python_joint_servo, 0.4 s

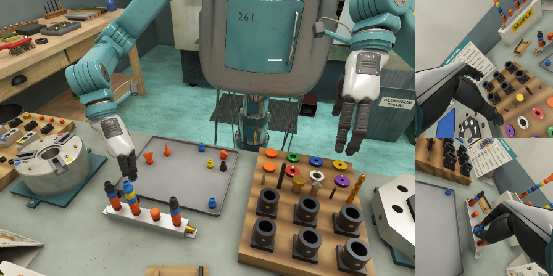R joints 38 40 -38 88 63 -62 -21, 520 -228 116, 0 0 -100, 71 71 0, 0, tips 15 37 124, 16 60 125, 6 44 68. L joints 39 40 -37 134 31 -105 53, 417 193 248, 0 0 -100, -100 0 0, 96, tips 15 12 123, 21 -106 124, 4 -106 125. Torso joints 432. Base. Camera 844 64 533, -74 -23 -63, -28 96 -2
right.servo_j([0.670, 0.690, -0.662, 1.534, 1.095, -1.075, -0.358])
right.gripper.move(0.000)
right.move_thumb(0.015, 0.037, 0.124)
right.move_index(0.016, 0.060, 0.125)
right.move_middle(0.006, 0.044, 0.068)
left.servo_j([0.680, 0.691, -0.640, 2.340, 0.545, -1.828, 0.928])
left.gripper.move(0.096)
left.move_thumb(0.015, 0.012, 0.123)
left.move_index(0.021, -0.106, 0.124)
left.move_middle(0.004, -0.106, 0.125)
torso.move(0.432)
base.move(0.000, 0.000, 0.000)

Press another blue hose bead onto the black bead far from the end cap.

right.servo_j([0.833, 0.642, -0.646, 1.321, 1.182, -1.151, -0.498])
right.gripper.move(0.001)
right.move_thumb(0.016, 0.052, 0.118)
right.move_index(0.019, 0.045, 0.120)
right.move_middle(0.006, 0.044, 0.065)
